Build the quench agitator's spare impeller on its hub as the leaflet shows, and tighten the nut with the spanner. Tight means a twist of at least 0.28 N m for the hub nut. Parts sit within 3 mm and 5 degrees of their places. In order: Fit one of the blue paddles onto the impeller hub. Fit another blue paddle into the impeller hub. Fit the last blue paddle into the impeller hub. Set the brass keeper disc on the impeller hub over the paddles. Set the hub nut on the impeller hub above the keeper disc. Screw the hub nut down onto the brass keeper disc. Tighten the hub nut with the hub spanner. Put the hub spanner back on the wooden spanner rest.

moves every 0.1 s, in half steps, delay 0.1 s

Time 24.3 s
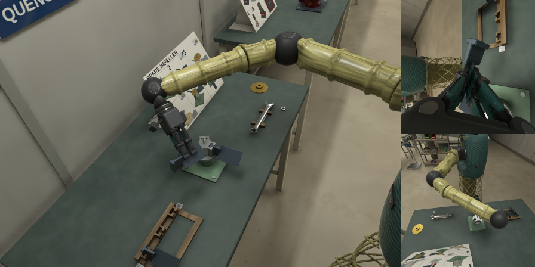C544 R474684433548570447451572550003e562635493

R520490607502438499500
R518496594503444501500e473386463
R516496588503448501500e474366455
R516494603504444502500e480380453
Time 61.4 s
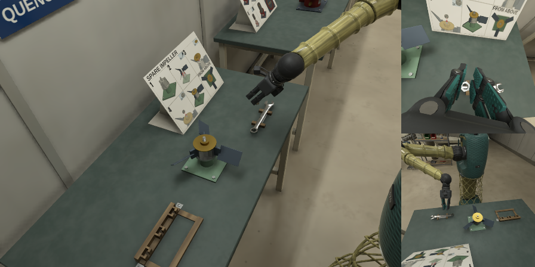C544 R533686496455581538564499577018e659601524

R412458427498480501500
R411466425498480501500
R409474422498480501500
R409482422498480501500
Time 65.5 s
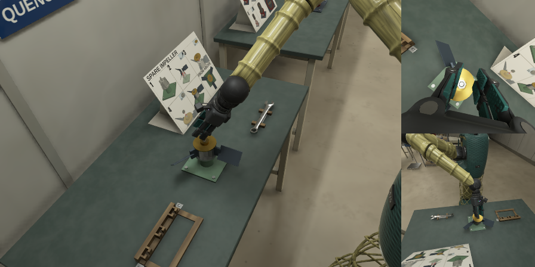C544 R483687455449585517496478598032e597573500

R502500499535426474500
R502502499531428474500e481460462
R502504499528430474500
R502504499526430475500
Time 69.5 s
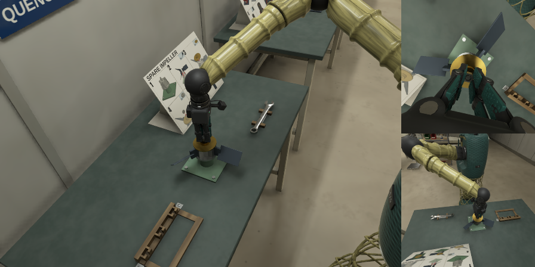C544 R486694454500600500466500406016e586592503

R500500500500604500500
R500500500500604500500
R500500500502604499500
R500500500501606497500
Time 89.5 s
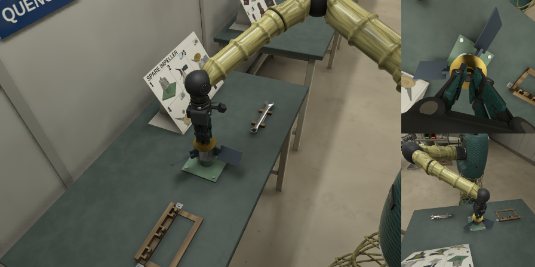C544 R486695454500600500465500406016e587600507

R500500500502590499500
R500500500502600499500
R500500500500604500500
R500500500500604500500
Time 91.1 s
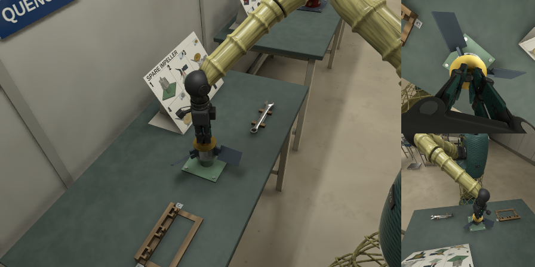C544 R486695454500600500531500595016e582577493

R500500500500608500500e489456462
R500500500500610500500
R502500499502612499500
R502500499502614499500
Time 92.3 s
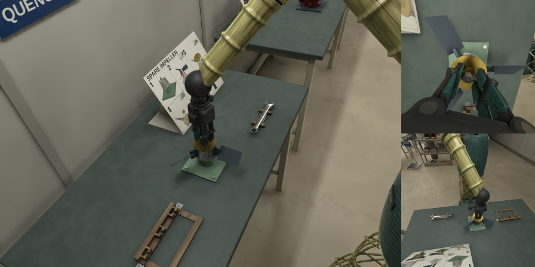C544 R486695454500600500571500430029e573556466

R502500499500496500500
R501500497500468500500
R499500498500430500500
R500500500500404500500
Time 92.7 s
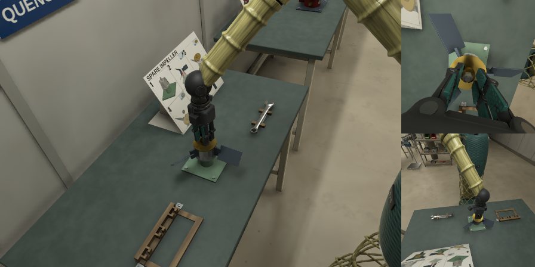C544 R486695454500600500582500443029e573556468

R500500500500390500500
R501500497500384500500e521542556
R499500498498384501500
R500500500498386501500
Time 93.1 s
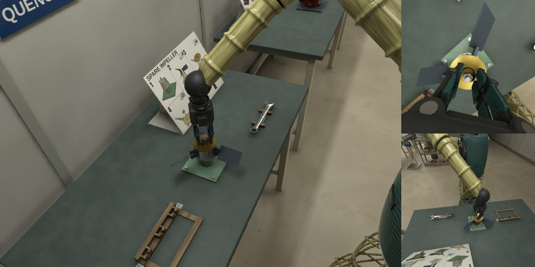C544 R486695454500600500598500521029e577565480

R500500500498388501500
R502500499500388500500
R499500498500390500500e512534533
R499500498498390501500
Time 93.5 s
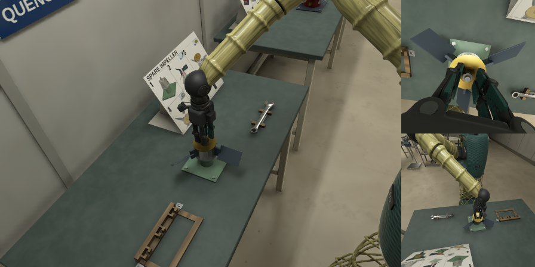C544 R486695454500600500541500591029e582576492

R501500497498392501500
R500500500498392501500
R500500500500394500500
R500500500501394502500
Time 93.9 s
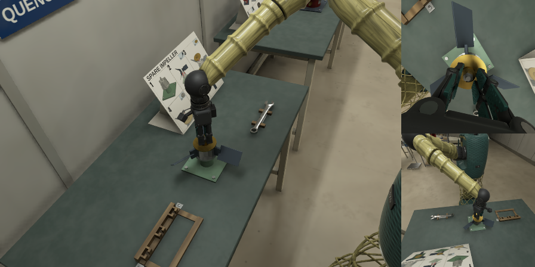C544 R486695454500600500472500596029e583582497

R501500497498394501500
R502498499498394501500
R500500500500394500500
R500500500500394500500
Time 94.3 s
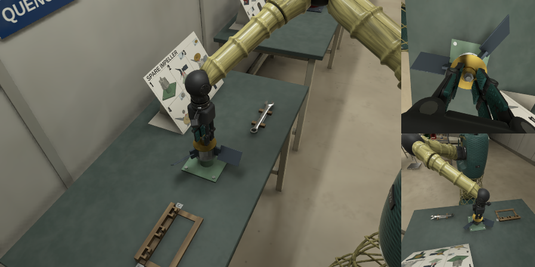C544 R486695454500600500412500548029e585589502

R499500498500398500500
R499500498501406502500
R501500497500438500500
R501500497500474500500
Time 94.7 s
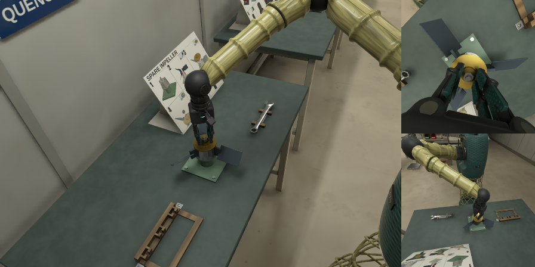C544 R486695454500600500402500478029e586594504

hold
hold
R500500500500500500486
R500500500
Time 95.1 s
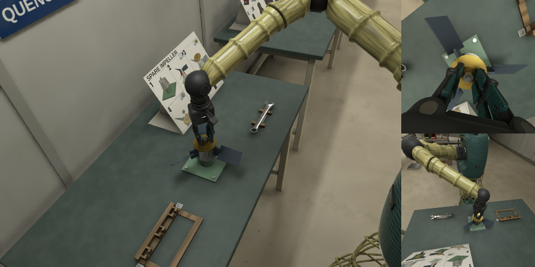C544 R486695454500600500404500473029e586595504

hold
hold
R500498500500502500497
hold
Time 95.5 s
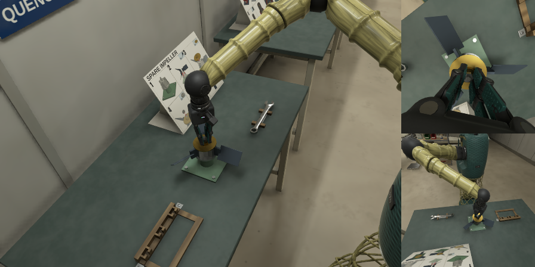C544 R486695454500600500404500473016e586595504

R500498500500502500500
R500498500500530500496
R500498500500568500508
R500498500500592500500
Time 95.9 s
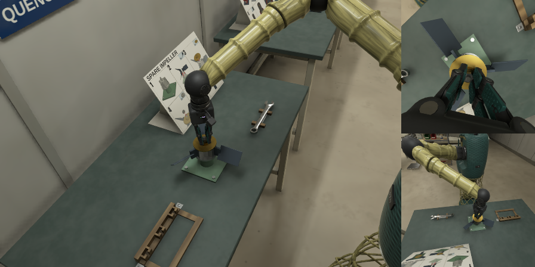C544 R486695454500600500401500489016e586595504

R500498500502602499500
R500498500502606499500
R500498500502606499500
R500498500500606500500
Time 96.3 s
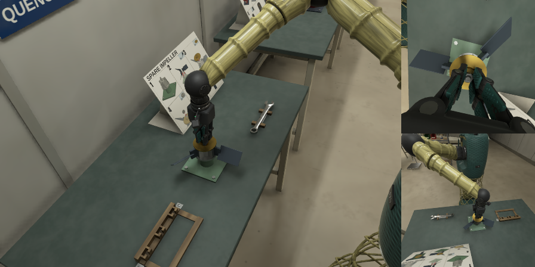C544 R486695454500600500420500560016e585590502

R500498500500606500500e493464478
R500498500502606499500
R500498500502608499500
R500498500502610499500
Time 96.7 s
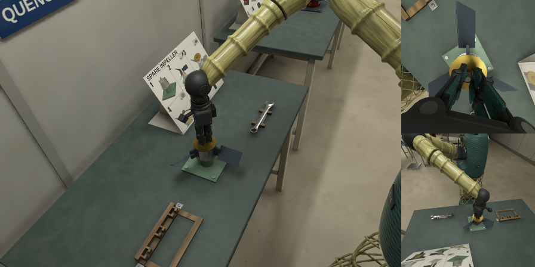C544 R486695454500600500496500600016e583581496

R500500500502610499500
R500500500502610499500
R500500500502610499500
R500500500502610499500e485454457
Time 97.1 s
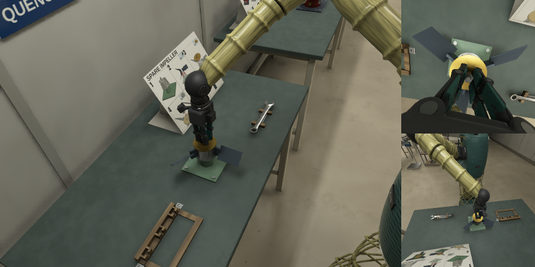C544 R486695454500600500570500571016e581574490

R500500500502612499500
R500500500502616499500
R502500499502616499500
R501500502502612499500e480454439
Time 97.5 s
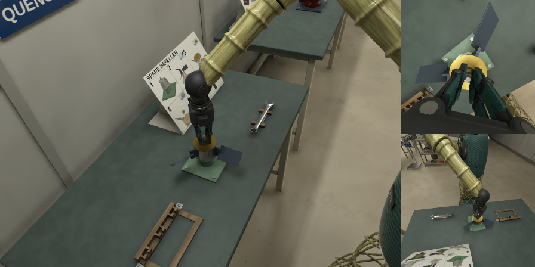C544 R486695454499600499600500494016e577564479

R501500502502582499500
R500500500502548499500
R501498502502522499500
hold
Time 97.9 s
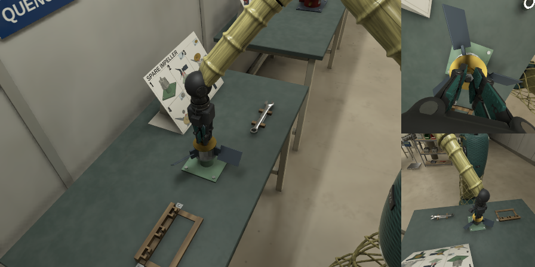C544 R486695454500600500589500454016e575560473

hold
R500500500500500500500
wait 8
R500500500500500500516
hold
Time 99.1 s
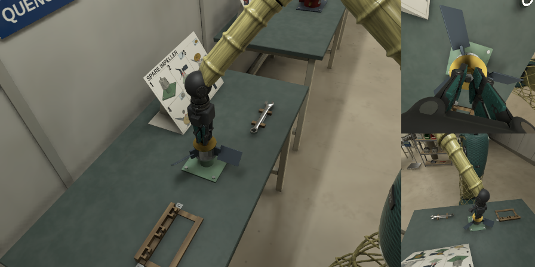C544 R486695454500600500588500452016e575559472

hold
hold
R501488497
R502470499
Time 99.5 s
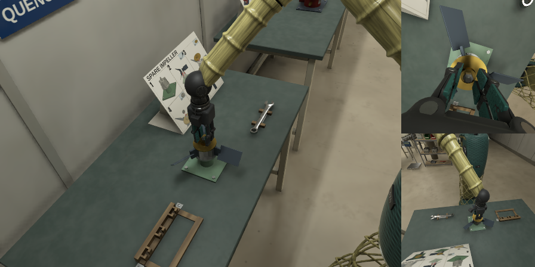C544 R486696454500600500588500452032e575559472

R512456511503500498500
R532452529507500496500
R551468550513500494500
R570496568518500490500
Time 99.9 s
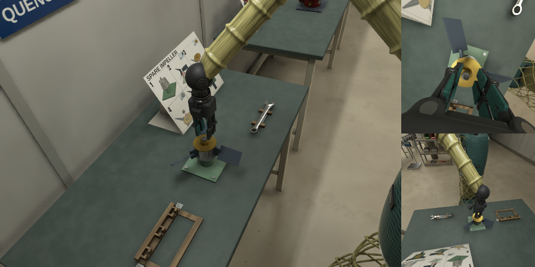C544 R490687458501600503588500452032e582552472

R579518577521500488503
R583524579521500488500
R583522579521500488503
R585520580521500488500
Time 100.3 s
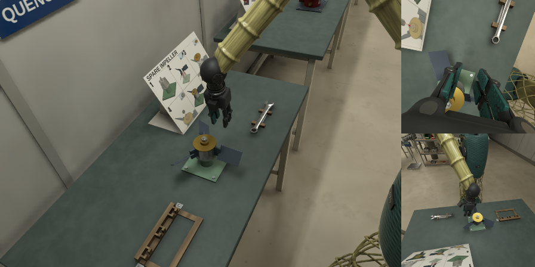C544 R507690475509598517588500452036e586548470

R584522581521500488500
R584522581521500488500
R583522579523500487503
R583522579523500487500
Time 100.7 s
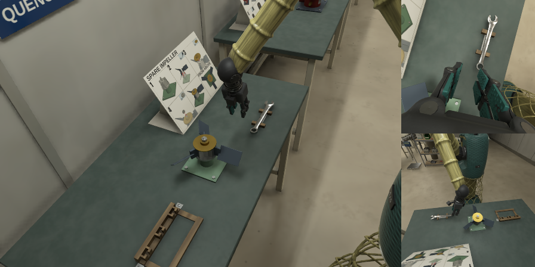C544 R525695492516594531588500453038e587545467

R583524579521500488500
R581524578521498488500
R574534571519498489500
R560550561516500492500
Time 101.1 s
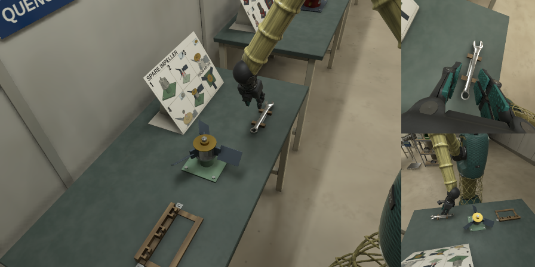C544 R543700509524586545588500453039e582546464

R542564544511500495500
R526574528507500496500
R516570516e443554498
R507554507e456544499
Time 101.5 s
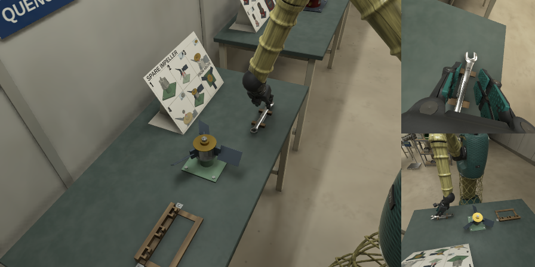C544 R551714518527582550588499453039e571557464

R502532503
R503514501
hold
hold
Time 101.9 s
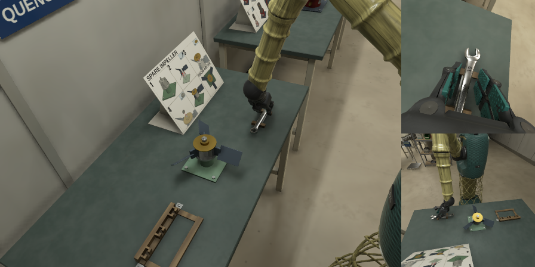C544 R551720519527582550588500453039e567560465

hold
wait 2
R500508500
R500518500500502500500
R500520500
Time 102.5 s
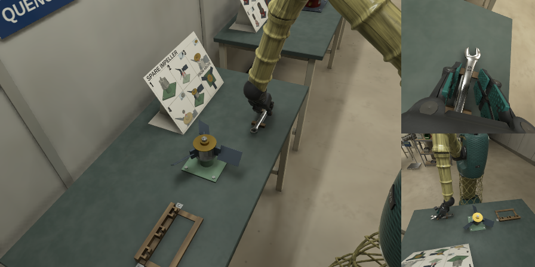C544 R551721519527582550588500453039e567561465

R500516500
R500508500
R499502498501500502461
hold
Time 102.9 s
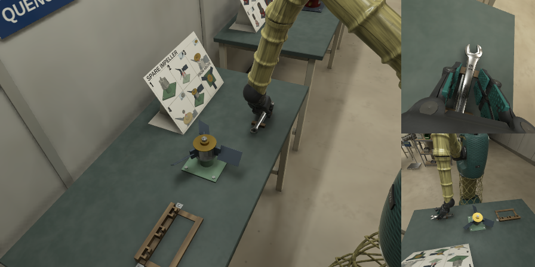C544 R551724519527582550588500452038e565564465

hold
hold
R500496500
R500480500
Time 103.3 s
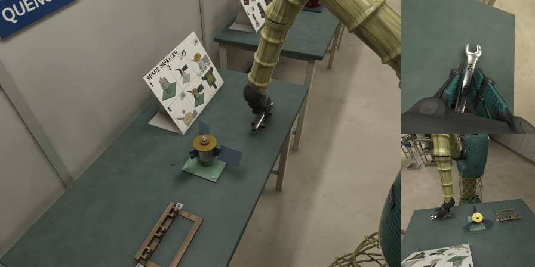C544 R551724519527582550588500452020e564564465

R501458497500498500500
R493434486500492500500
R483420468500482500500
R468420442500466500500
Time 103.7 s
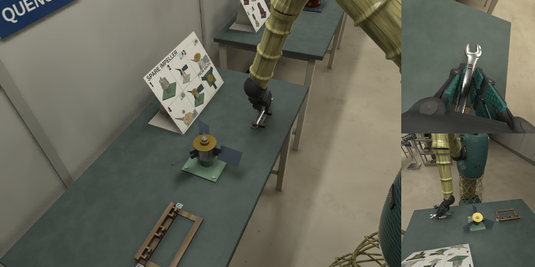C544 R550712516523582552591500458020e571553461

R456426421500452500500
R450428411502446499500
R448428409500444500500
R450432408499444498500
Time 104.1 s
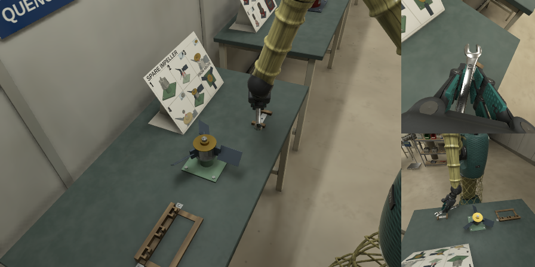C544 R541698501505582558600500491020e574542447

R449438407497442499500
R446448402498442501500e543454449
R443458398498442501500e537464463
R440472393498442501500e532476483
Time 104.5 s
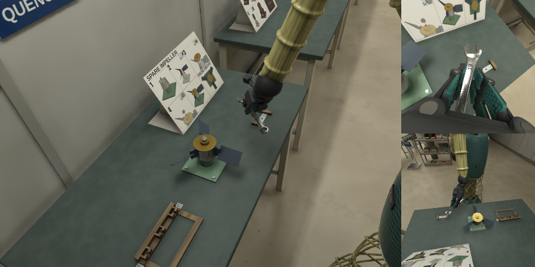C544 R528685477478582553592500538020e584528431

R439482392498442501500e526486502
R441492391498442501500e517496515
R439498392498444501500
R446514402497450499500
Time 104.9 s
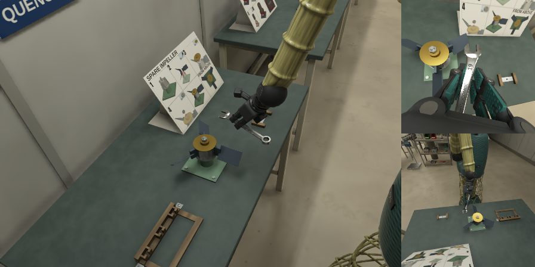C544 R517683457460582542572499569020e587526430

R455530419497458499500
R472540451498474501500e472538558
R489540483e473536552
R498526497498498501500e485524534
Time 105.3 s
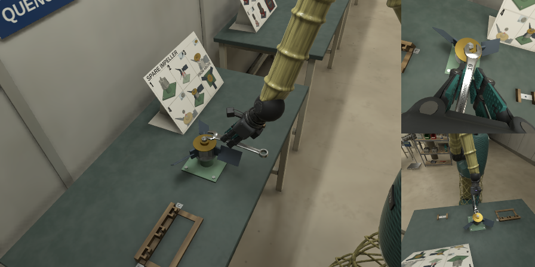C544 R509690443451582531553499585020e581533440

Re496510515
Re499500503
Re500498500
Re500500500
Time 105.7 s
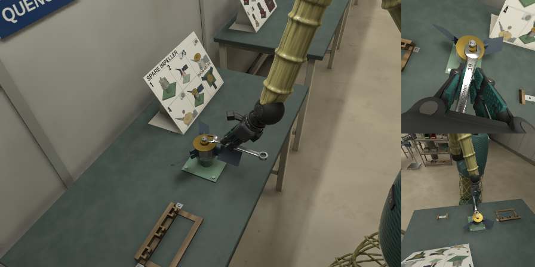C544 R509691442451582530552500585020e581534442

Re502500499
Re502500499
Re501498497
hold
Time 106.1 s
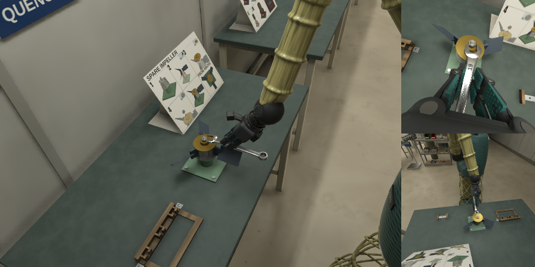C544 R509691442451582530553500585020e581534442

hold
R500500500
R500502500
R498506501498500501500
R497508502e494508509
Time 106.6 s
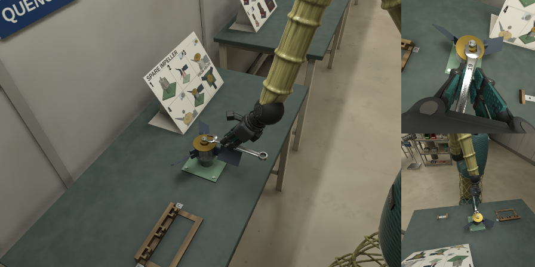C544 R509692443451582530553500585020e580534442

R497508502497500499500
R496506501
R493504500
R491502501
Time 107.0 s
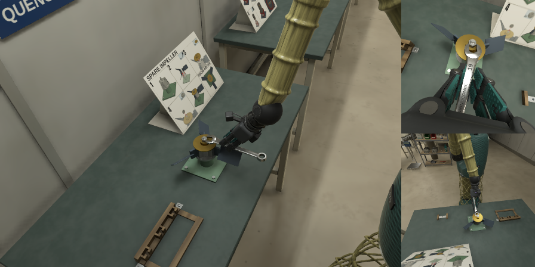C544 R508694443451582529553501585020e579536443

R491500501
R491498501
R491498501
R489498502
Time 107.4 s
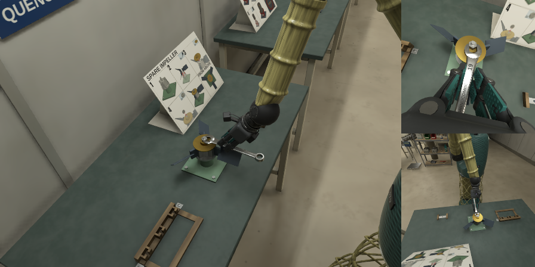C544 R506694444451582529553501585020e578537443

R489498502
R491498501
R493498500
R496498501
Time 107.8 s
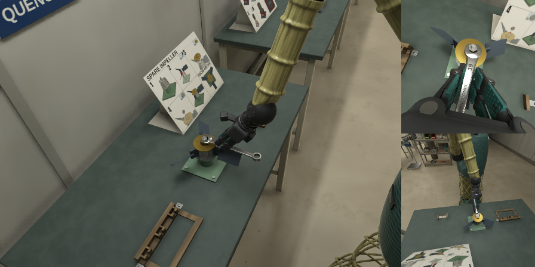C544 R504694444451582529553501585020e577537442

hold
hold
hold
R497500492500510500500
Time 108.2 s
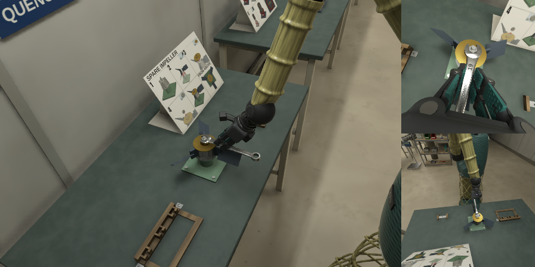C544 R503694445451582529552501585020e577537442

R493500486500520500500
R490498485502524499500
R490498485500522500500e475496430
R491498487501518502500e481500443
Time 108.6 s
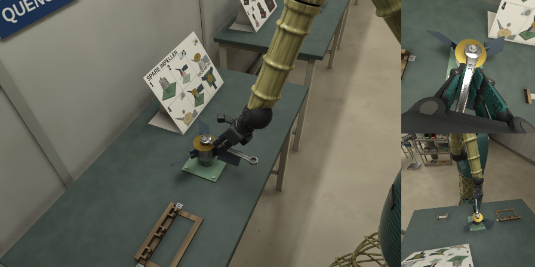C544 R502694443456583535563501578020e573536432

R491498490501516502500
R492498491498514501500
R492498491498512501500
R496500493501508502500
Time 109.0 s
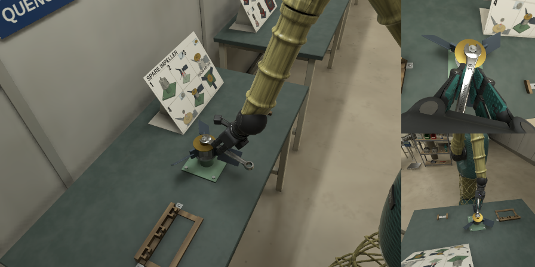C544 R500694441461583540572501569020e570536421

R497498495501506502500
R498498497
hold
hold
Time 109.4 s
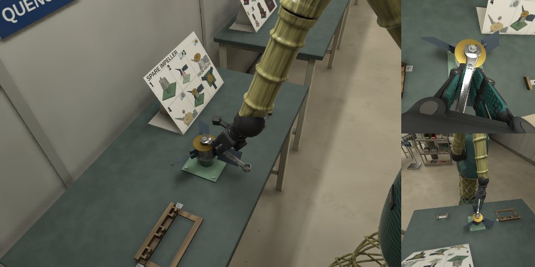C544 R500694440462582542575501566020e568536418

hold
hold
R500498500500494500500
R504496502500490500500
R502480503e519484507
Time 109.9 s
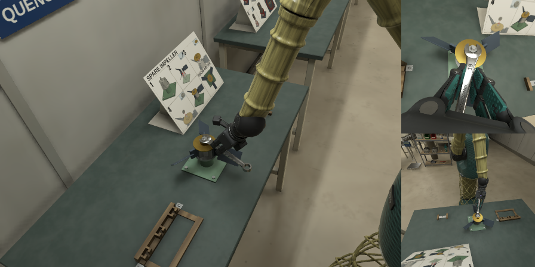C544 R500694440461582541573501569020e569536421

R502462503e527472479
R511450517500506500500e536466464
R526452535500514500500e538468467
R544468569500528500500e529476483
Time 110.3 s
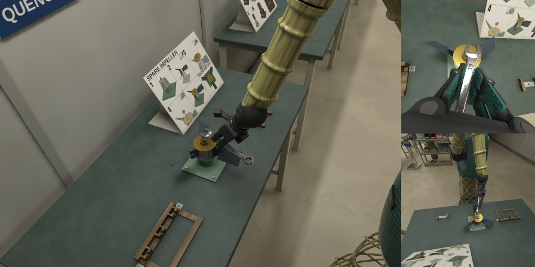C544 R503685444462582542575501566020e576530415

R561484597500540500500e518488505
R566492608502544499500e513496520
R568494608502546499500e511498527
R571498604502548499500
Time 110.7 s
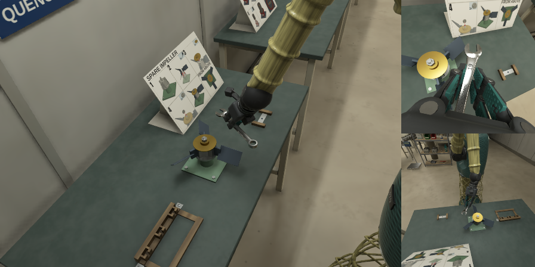C544 R516683466476583551592501540020e580528419

R572506606502548499500
R570518607503548498500
R566530605502548499500
R564542599502548499500
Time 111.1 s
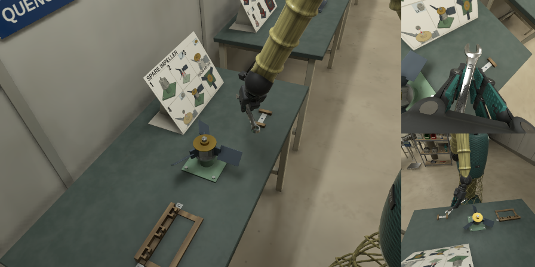C544 R531686488496583556600501506020e580531432

R564554594502548499500
R560566589502548499500e461560567
R555572586502546499500e460566570
R551576579502542499500e466570574
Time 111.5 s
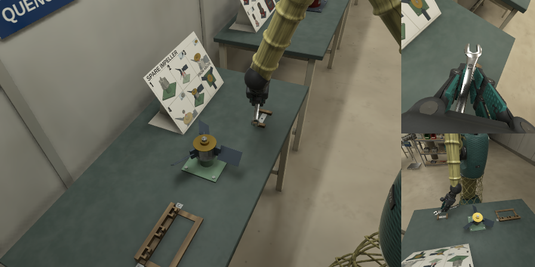C544 R543698506514582555597501475020e575539444

R547578570502538499500e469572572
R534578547502526499500e463570549
R516574520500512500500e457564526
R505560504
